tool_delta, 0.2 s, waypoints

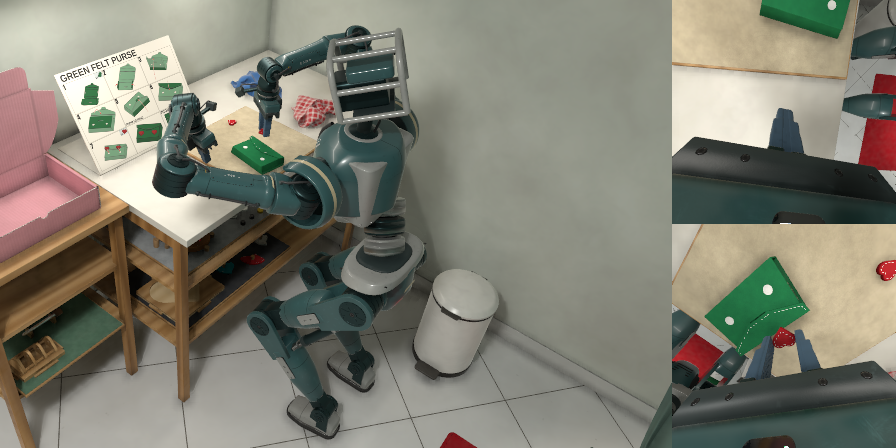R -76 1062 1684, -1 100 1, -42 -2 91, 30. L -227 1056 1485, 22 94 25, 74 0 -67, 0. Base. Camera 1154, 9 64 76, 99 -14 0

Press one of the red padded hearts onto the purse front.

R519444500501501471470 L500500500500501500501 B500500500
